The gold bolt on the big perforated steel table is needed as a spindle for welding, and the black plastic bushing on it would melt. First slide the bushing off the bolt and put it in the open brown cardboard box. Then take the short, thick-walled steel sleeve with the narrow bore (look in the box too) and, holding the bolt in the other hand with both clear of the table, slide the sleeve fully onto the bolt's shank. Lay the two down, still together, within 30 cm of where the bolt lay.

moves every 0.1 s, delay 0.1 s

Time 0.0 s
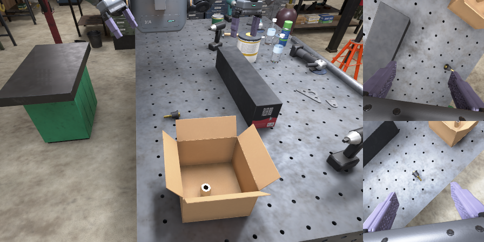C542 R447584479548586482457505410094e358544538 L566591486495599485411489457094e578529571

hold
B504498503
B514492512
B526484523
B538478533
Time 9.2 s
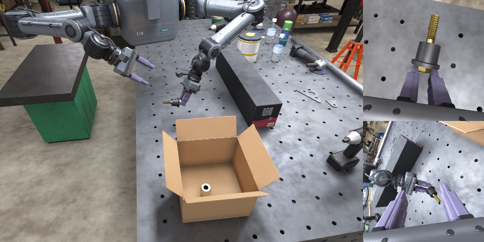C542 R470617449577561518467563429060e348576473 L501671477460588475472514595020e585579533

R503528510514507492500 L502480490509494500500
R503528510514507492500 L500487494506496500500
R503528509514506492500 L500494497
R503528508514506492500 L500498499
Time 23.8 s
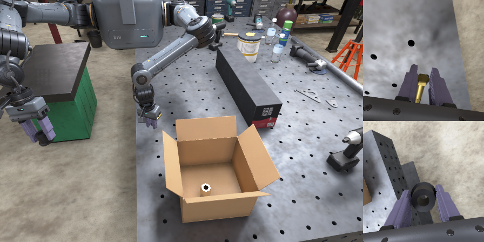C542 R390631375516596477401516498044e354559461 L465685451504599513406500535023e520580470

R492492482499500510500 L492477499502484500500e499489501
R495494487499500507500 L492477500502483500500e498489501
R498496493499500504500 L491476499501483500500e499485502
L491477500501484500500e499481503
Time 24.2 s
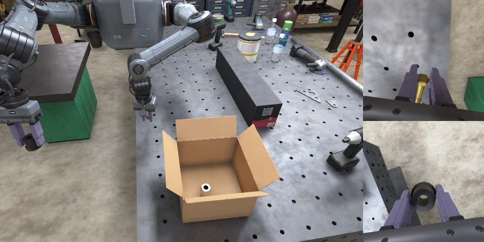C542 R387627367502597476400501499044e371560458 L461674451501599515401499510023e521575470

R500500500 L491477500501484500500
L491477500501484500500
L492477499501485500500e499486503
L493479499501486500500e498481504
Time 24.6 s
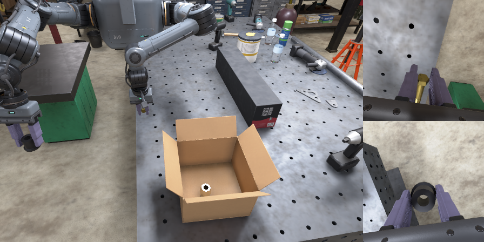C542 R387627367500597476400500498044e373560458 L457664451497599516401499485023e521569472

L494485500501489500500
L496491500501493500500
L498495500
hold
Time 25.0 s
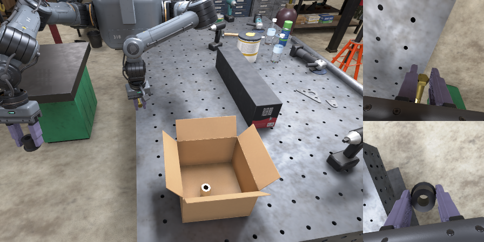C542 R387627367500597476400500498044e372560458 L455658451495599516405500469023e520564473

hold
hold
B500501503
B501505512
L501500500 B502510525
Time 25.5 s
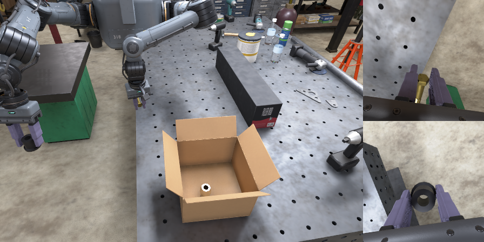C542 R387627367501597476400500498044e373560458 L455657451494599516405500468023e521564473

B504516538
B505521549
B505524558
B505527566
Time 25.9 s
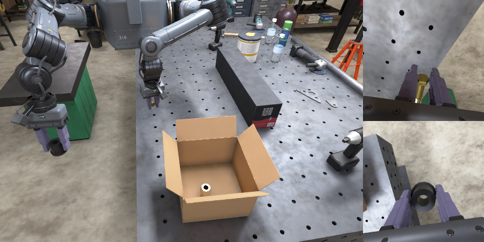C542 R414627362503597476401500487044e390560451 L473657453493599515409500458023e536564482

B505529571
B506530573
B506530574
B506529572
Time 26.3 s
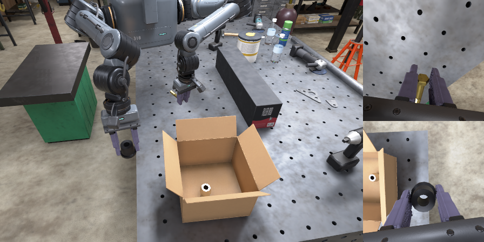C542 R469627361508597477406500467044e427560443 L507657462490599514420500440023e562564504

B505527567
B505525560
B504521551
B503517540
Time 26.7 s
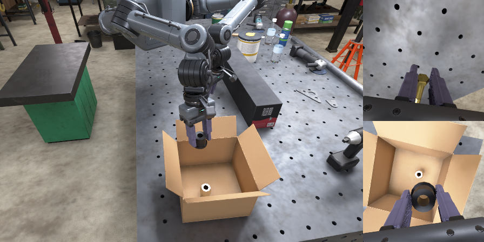C542 R521627371512597479415500448044e462560443 L537657478487599511434500424023e582564531

B503512528
B502506516
hold
hold
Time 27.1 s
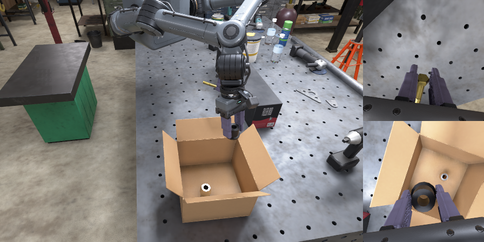C542 R544627380515597481420500440044e478560445 L549657488486599510442500419023e589564544

hold
hold
hold
R500505500
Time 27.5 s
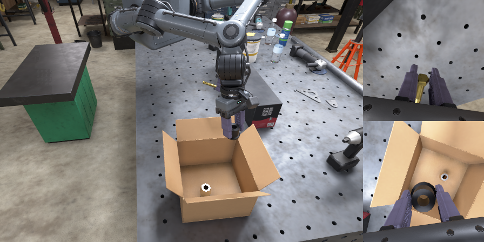C542 R543627379515597481420500440044e478560445 L549657487486599510442500419023e589564544

R500512499
R499524498
R500535498500500501500
R499543497
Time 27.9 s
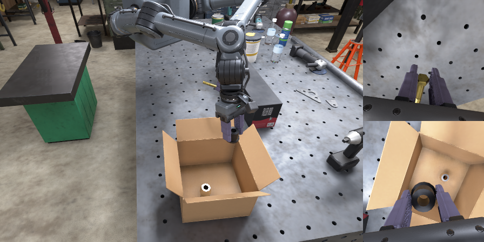C542 R543632379514597481420500440044e477562443 L549657487486599510442500419023e589564544

R500548497499501501500e503530494
R499550497
R500551499
R500550499
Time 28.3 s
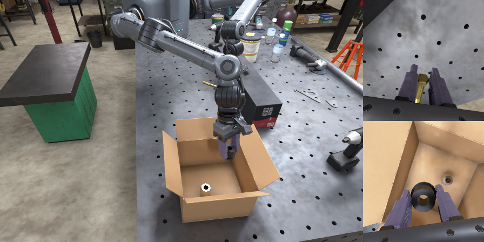C542 R543653378512597480419498441044e479574441 L549657487486599510442500419023e589564544

R500550499
R501550500
R501550500
R500547500
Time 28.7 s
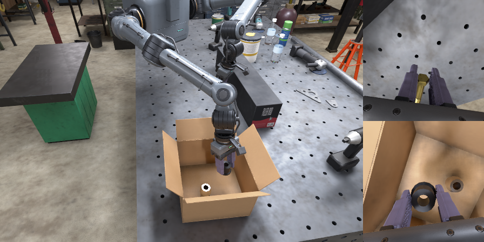C542 R543676378513597480419498441044e481588442 L549657487486599510442500419023e589564544

R500541499
R501530499
R501521500e508521512
R500514499e504515508
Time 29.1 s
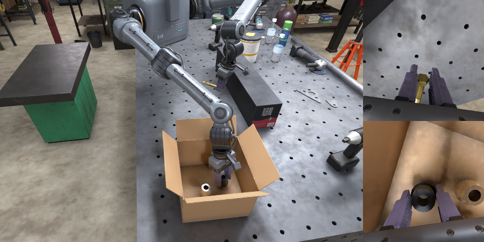C542 R543694378513597480419498441044e487604448 L549657488486599510442500419023e589564544

R500510499500500500514e502510505
R501505500e501505503
hold
hold
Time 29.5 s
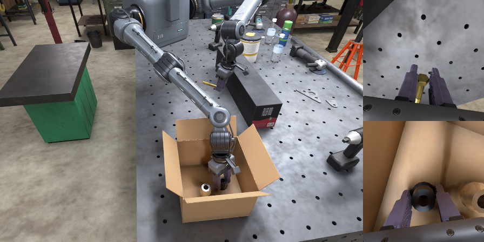C542 R543698378513597480419498441044e488608451 L549657487486599510442500419023e589564544

hold
hold
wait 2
R500495500
R499489500
